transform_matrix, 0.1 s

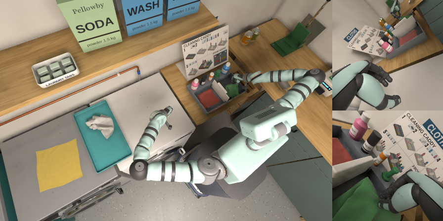R 378 -408 114, 2 0 -100, 100 6 2, 0, tips 12 30 105, 18 41 105, 4 42 106. L 437 152 161, 4 -8 -100, -42 90 -8, 30, tips 13 -18 104, 18 -60 105, 3 -61 105. Base. Camera 132 453 1234, 29 -26 -92, -59 -80 4
right matrix: -0.065 0.998 0.022 0.378 0.998 0.065 0.001 -0.408 0.000 0.022 -1.000 0.114; gripper: 0.000; thumb: 0.012 0.030 0.105; index: 0.018 0.041 0.105; middle: 0.004 0.042 0.106
left matrix: -0.906 -0.421 0.037 0.437 -0.422 0.903 -0.076 0.152 -0.002 -0.085 -0.996 0.161; gripper: 0.030; thumb: 0.013 -0.018 0.104; index: 0.018 -0.060 0.105; middle: 0.003 -0.061 0.105
base: 0.000 0.000 0.000

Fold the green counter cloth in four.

right matrix: -0.039 0.999 0.033 0.388 0.999 0.039 0.001 -0.409 -0.001 0.033 -0.999 0.102; thumb: 0.013 0.042 0.101; index: 0.017 0.033 0.102; middle: 0.004 0.038 0.104
left thumb: 0.012 -0.018 0.105; index: 0.017 -0.061 0.105; middle: 0.003 -0.060 0.106
